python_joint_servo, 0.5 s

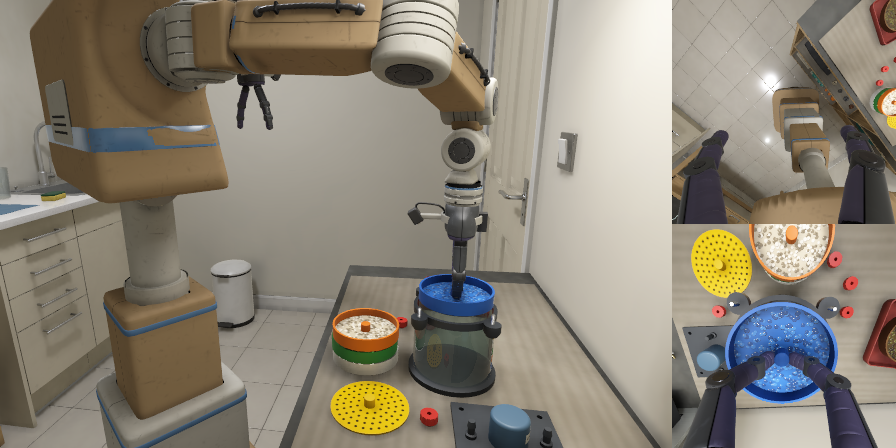R joints 88 67 -108 88 -70 0 76, 348 -499 175, 0 1 -100, 82 57 1, 12, tips 0 -17 146, 0 12 146. L joints 128 13 -95 105 -83 36 -88, 327 117 444, 0 0 -100, 0 -100 0, 126, tips 0 75 146, 0 -74 147. Torso joints 671. Base. Camera -247 -875 467, 63 73 -25, 76 -65 -2
right.servo_j([1.536, 1.172, -1.884, 1.530, -1.216, 0.003, 1.322])
right.gripper.move(0.012)
right.move_thumb(0.000, -0.017, 0.146)
right.move_index(0.000, 0.012, 0.146)
left.servo_j([2.228, 0.230, -1.665, 1.830, -1.457, 0.630, -1.534])
left.gripper.move(0.126)
left.move_thumb(0.000, 0.075, 0.146)
left.move_index(0.000, -0.074, 0.147)
torso.move(0.671)
base.move(0.000, 0.000, 0.000)

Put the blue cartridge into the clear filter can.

right.servo_j([1.380, 1.111, -1.902, 1.426, -1.050, -0.013, 1.290])
right.gripper.move(0.000)
right.move_thumb(0.000, -0.007, 0.142)
right.move_index(0.000, -0.004, 0.139)
left.servo_j([2.227, 0.229, -1.666, 1.830, -1.456, 0.630, -1.534])
